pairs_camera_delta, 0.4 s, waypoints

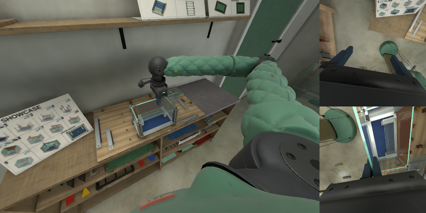R -7 -23 610, 0 72 69, -45 -62 64, 4. L -733 49 95, 0 73 69, 89 -31 33, 110. Base. Head -27 43. Camera 1538, 0 -72 -69

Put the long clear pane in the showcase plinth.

R: position x=-1 y=+66 z=+62 grip=-4 | L: position x=+0 y=+0 z=+0 | base forward=+0 left=+0 turn_left=+0.0 | head pan=+0.1 tilt=+0.0
